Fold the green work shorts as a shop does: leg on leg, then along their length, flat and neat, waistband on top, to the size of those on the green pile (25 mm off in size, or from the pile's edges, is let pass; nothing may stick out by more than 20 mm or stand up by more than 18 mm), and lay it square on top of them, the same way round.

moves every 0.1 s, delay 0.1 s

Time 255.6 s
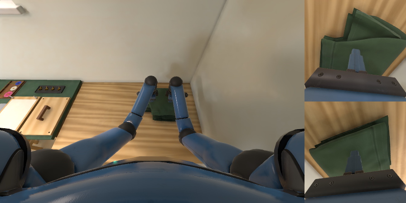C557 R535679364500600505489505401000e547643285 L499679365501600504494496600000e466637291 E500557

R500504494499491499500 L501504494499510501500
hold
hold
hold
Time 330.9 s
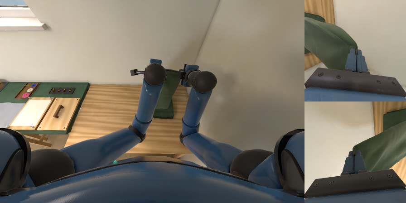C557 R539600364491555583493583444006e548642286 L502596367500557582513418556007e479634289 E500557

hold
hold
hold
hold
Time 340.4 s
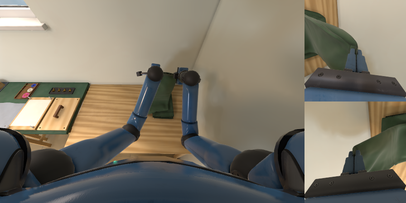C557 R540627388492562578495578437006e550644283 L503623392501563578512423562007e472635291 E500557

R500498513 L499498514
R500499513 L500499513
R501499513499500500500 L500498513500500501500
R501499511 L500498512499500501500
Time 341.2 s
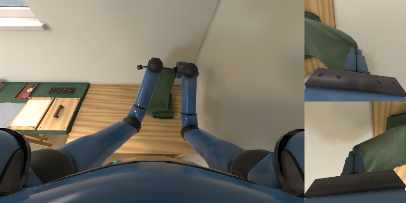C557 R540627399492564577495576436006e550639292 L503623403500565576513424564007e473630299 E500557

hold
hold
hold
hold
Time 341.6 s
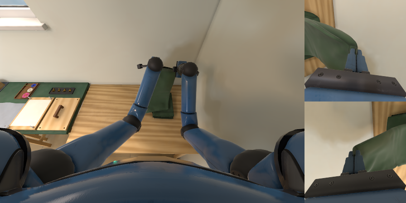C557 R540626400492564576495576436006e550639292 L503623404500565576513424564007e473629300 E500557

hold
hold
R501499499
hold
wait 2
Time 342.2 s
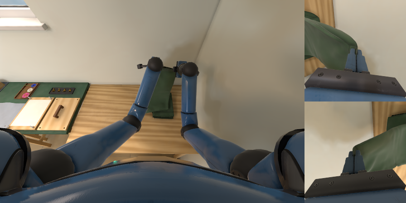C557 R540626400492564576495576436006e550639292 L503623404500565576513424564007e473629299 E500557

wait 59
R500500501499500501500 L499500502500499501500
R500501504 L500500505499499501500
R501502506499500501500 L500500508499500501500
R501503508 L500501509499500502500
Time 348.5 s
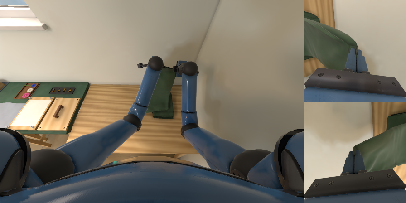C557 R540627401491565576494576435006e550638293 L503623406499565576513425565007e473628301 E500557

R500502509499500501500 L500501510
R500502508499500501500 L500500510499500501500
R500502507499500501500 L500500509499500501500
R500502507 L500500508500500502500
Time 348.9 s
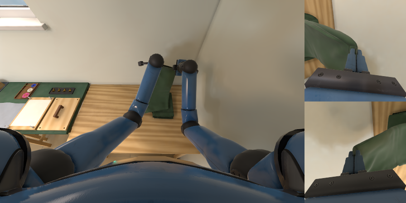C557 R540629405489566574493574433006e550636296 L504624410498567574515427566007e474624304 E500557

R501502506500500501500 L500500507
R501502504499500501500 L500500505499500501500
R500500502499500501500 L500499503
hold
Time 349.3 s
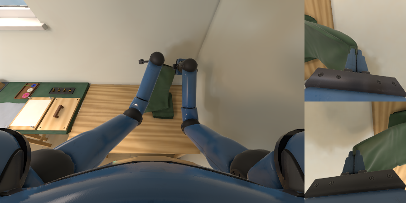C557 R540629407489567574492573433006e551635298 L504624413497568574516428567007e475623306 E500557

L499499499
hold
hold
hold
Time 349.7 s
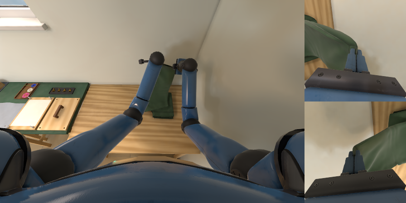C557 R540629408488567574492573433006e551635298 L504624413497568574516428567007e475622306 E500557

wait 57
R501499499500500498500 L500500499500499499500
R502499499500500497500 L501502499500499497500
R503499498499500496500 L502503499499500497500
R503498498499500496500 L502503499499500497500
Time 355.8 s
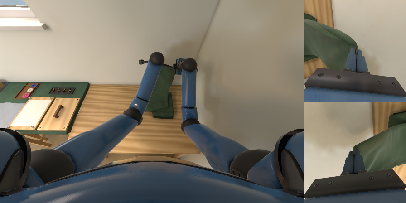C557 R541629408490567574494573432007e551635298 L504625413498568574514427567007e475623306 E500557

R503498498499500496500 L502504498499500496500
R504499498499500497500 L502505498499500496500
R504498498499500497500 L503504499500500497500
R504498499499500496500 L503503499500500497500
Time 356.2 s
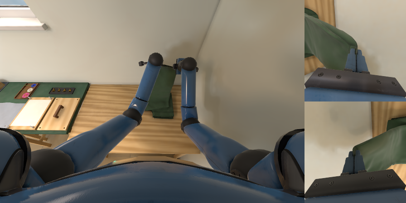C557 R542629407494569572498572431007e550634299 L505627412502569572510428569007e474624305 E500557

R503498499500500496500 L502503498499500497500
R502499498500500496500 L501502498499500497500
hold
hold
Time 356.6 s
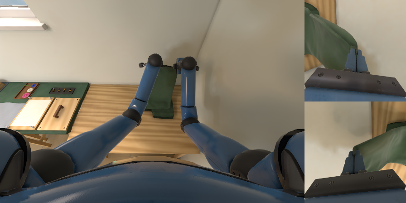C557 R543629407497569572502572431007e550634299 L506629412506569572506428569007e473624305 E500557

hold
hold
hold
hold
hold
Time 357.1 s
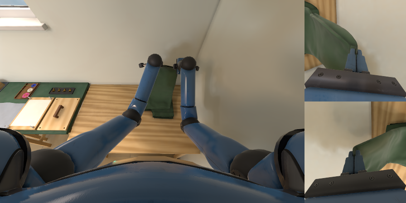C557 R543629407498569572502572431007e550634299 L506629412506569572507428569007e473624305 E500557

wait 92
R500501502499500500500 L499502502
R499504506 L498504505499499500500
R498506508 L497506508
R497507510 L496507510499500500500
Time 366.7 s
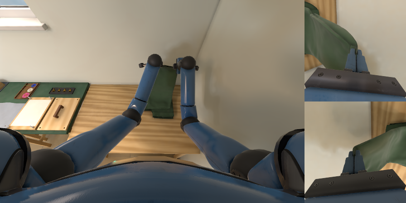C557 R543630408497570571502571430007e550634300 L506630413505570571506429570007e473624306 E500557

R497507511499500500500 L496508510
R497508511 L496508510
R498510511 L497510510499500500500
R498511512500500499500 L498511511
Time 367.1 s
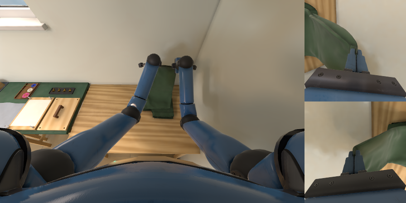C557 R542634413497571570502570429007e549631303 L504634418505571570506429571007e472621309 E500557

R499512513499500499500 L498512512
R499514514 L498514513
R499515514 L499514513499500500500
R499515514 L499514513
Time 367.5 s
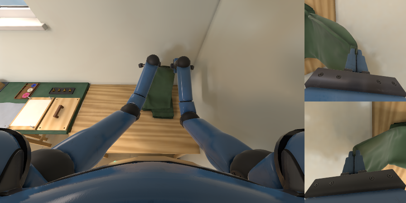C557 R541639419498572570503570428007e549630305 L504640423505571570506430571007e472619311 E500557

R500515514 L499515513
R500515514 L499515513
R500515514 L500515513
R500516514 L500515513
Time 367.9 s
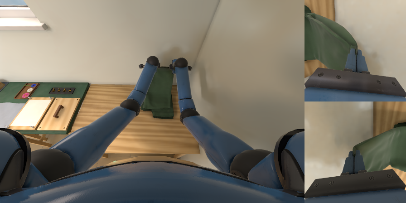C557 R541647426498572570503570428007e548626309 L503647430505572569506431572007e472612316 E500557

R500516513 L500516513
R500515512 L500514512
R501512510 L500512510
R501508508 L500508507
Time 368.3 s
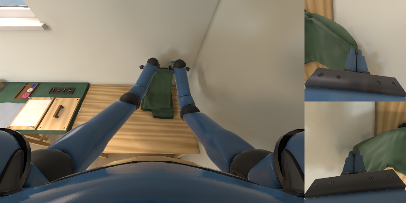C557 R541654432498572570503570428007e548622313 L503654436505572569506431572007e473604321 E500557

R500504503 L500503503
R500500500 L499500500
hold
R500499499
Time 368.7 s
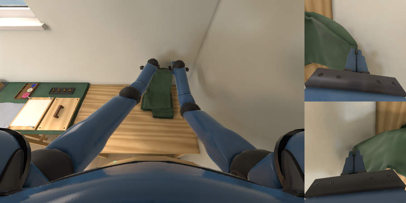C557 R541656434498572570503570428007e548621313 L503656437505572569506431572007e473601322 E500557

R500499499499500500500
hold
hold
hold
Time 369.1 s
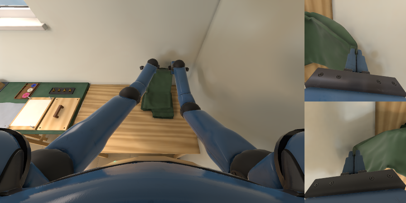C557 R541656434498572569503569428007e548621314 L503656438506572569506431572007e473601323 E500557

L500499499
hold
hold
hold
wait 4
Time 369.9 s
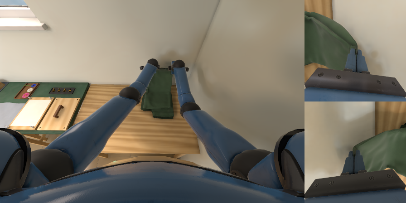C557 R541656434498572569503569428007e548621314 L503656437505572569506431572007e473601322 E500557

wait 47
R500495495 L500495495
R500491490 L500491490
R500487485 L500487485
R500485482 L499484482
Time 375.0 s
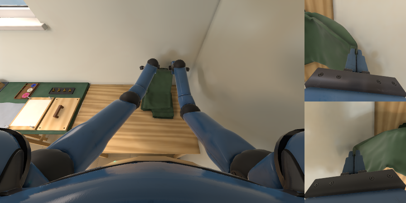C557 R541653430498572569503569428007e548624311 L504653434506572569506431572007e472609318 E500557

R499484480 L499484481
R499484480 L499484481
R499483481 L499483481
R499483482 L499484481
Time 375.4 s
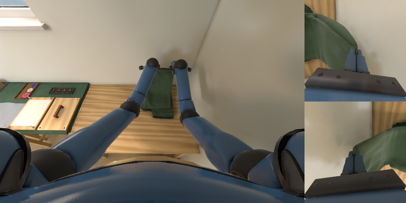C557 R541647423498572569503569428007e548628307 L503647427506572569506431572007e472617313 E500557

R499484482501500500500 L499484482
R498484482 L498483482501500500500
R497484481 L497483482
R495483481501501500500 L495483482501499500500
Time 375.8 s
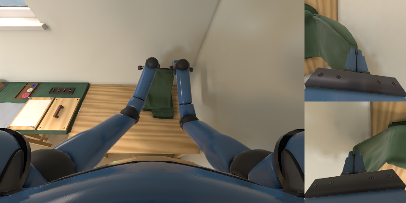C557 R540640415497571570503570429007e548632302 L502640418506571570506430571007e471623307 E500557

R495484481 L495483483501499500500
R495484482501500500500 L494485483501500500500
R495485483 L494485483501500500500
R494486483501500500500 L494486483501500500500
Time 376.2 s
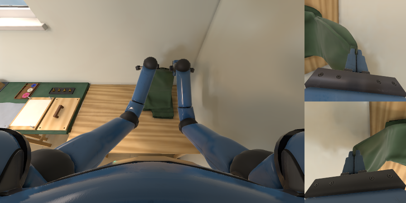C557 R538633407498570571502571430007e547635299 L500633411506570571506429570007e470627303 E500557

R494487483 L495486485
R494488483 L494487485
R494488484 L493487484
R493487484501500500500 L493488484501500500500
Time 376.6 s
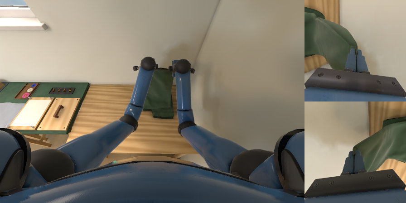C557 R535627398498570572502572430007e546637295 L497627403506570572506428569007e468631300 E500557

R492488484 L493488485
R492489484 L492488485
R493489485 L492489486
R493490486 L492490487
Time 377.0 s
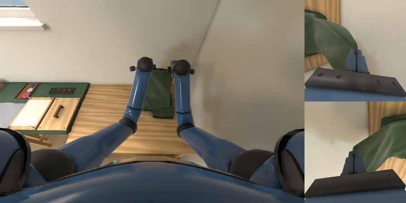C557 R532622392498569572502572431007e544638294 L495622397506569572506428569007e467632298 E500557

R493491488 L493491488
R494492489 L494492489501499500500
R495493491501500500500 L495493491
R497495492 L496494493
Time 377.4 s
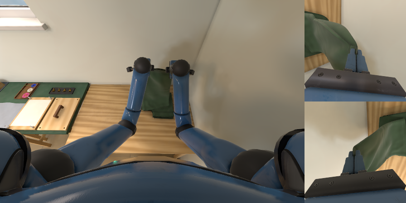C557 R529618387498569573502573431007e542638293 L492618392506568573505427568007e466634296 E500557

R498496495 L498496496
hold
hold
hold
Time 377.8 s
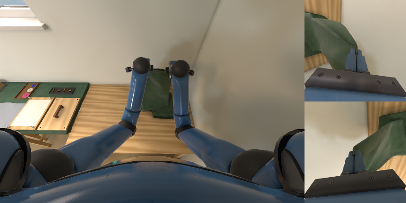C557 R528617386498568573502573432006e542638293 L491618391506568573505427568007e466634296 E500557

hold
hold
hold
hold
hold
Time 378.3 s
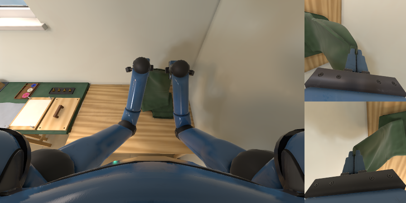C557 R528618386498568573502573432007e542638292 L491618391506568573505427568007e466634296 E500557

hold
hold
hold
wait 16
R501497496 L500497496
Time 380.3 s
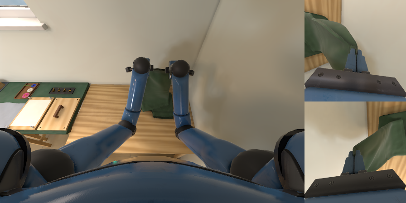C557 R528618386498568573502573432007e542638292 L491618391506568573505427568007e466634296 E500557

R501494492501500500500 L500494492501500500500
R501492489 L501491490
R501490487501500500500 L501490489502500500500
R502490486502500500500 L501489488
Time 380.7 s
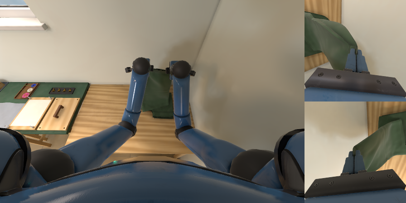C557 R529615382498568574502574432007e542638292 L491615388506568574506426567007e467634295 E500557

R502490486 L501490487501500500500
R501490488501500500500 L501489489
R501490489 L501490490501500500500
R502491489501500500500 L501490490502500500500
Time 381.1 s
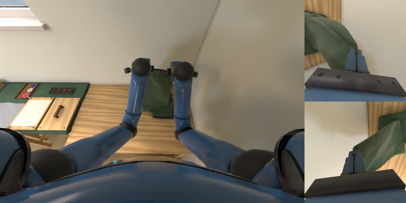C557 R529610376497566575502575434007e542639291 L492610382506566575506425566007e468635294 E500557

R502492489502500500500 L501491490502500501500
R501492489 L501490491
R501491490501500501500 L501489491501499501500
R502491491501500501500 L501490491502499501500
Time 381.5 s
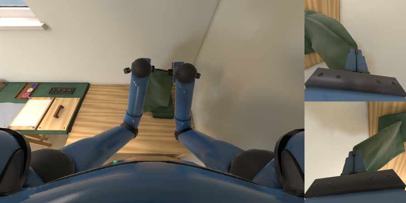C557 R530607372497564576501576436007e541639290 L493606378505565576506424564007e470635294 E500557

R502492491501500501500 L501491492502500501500
R501492491502500501500 L500491493
R501493492 L500491494501500501500
R501495494501500501500 L500493495502500501500
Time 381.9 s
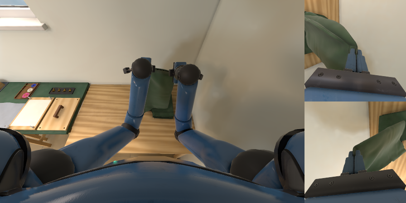C557 R530604369496563578500578437007e541639290 L493603375505563577507423563007e471634293 E500557

R501495495501500501500 L500495496502500501500
L500497497
R501498499501501500500
hold
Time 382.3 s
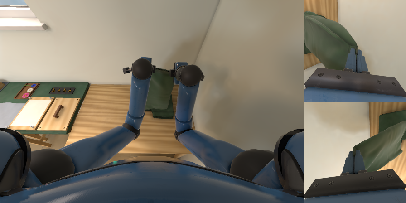C557 R530603367495562579499579438007e541639290 L493601374505562578508422562007e471634293 E500557

R500499499500500500500
hold
hold
hold
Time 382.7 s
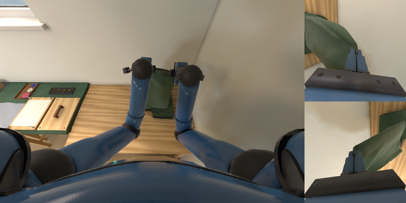C557 R530602367495562578499578438007e541639290 L493601374505562578508422562007e472634293 E500557

hold
hold
hold
hold
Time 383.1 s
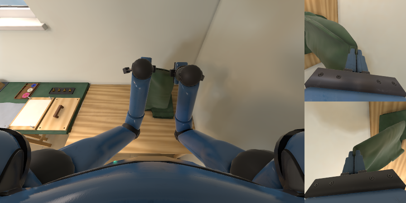C557 R530602367495562578499578438007e541639290 L493601374505562578508422562007e471634293 E500557

hold
hold
hold
hold
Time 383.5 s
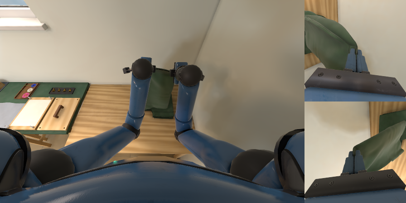C557 R530602367495562578499578438007e541639290 L493601374505562578508422562007e472634293 E500557

hold
hold
hold
hold
